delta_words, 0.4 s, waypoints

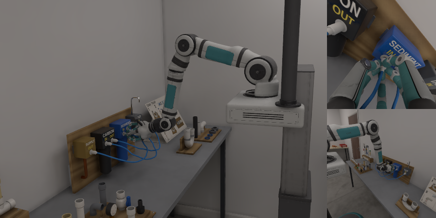R -208 519 1711, -85 35 40, 49 21 85, 9, tips 0 -12 147, 16 -5 142, 7 13 147, -6 9 143, -9 -4 144. Base. Camera 711, -1 22 98, 100 4 0

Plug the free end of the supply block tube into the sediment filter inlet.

R left 5 up 4 away 3 tipaway 4 ccw 1 tipleft 10 close 9t500517490i490503495m487479484r509487491l516506489 B500500500
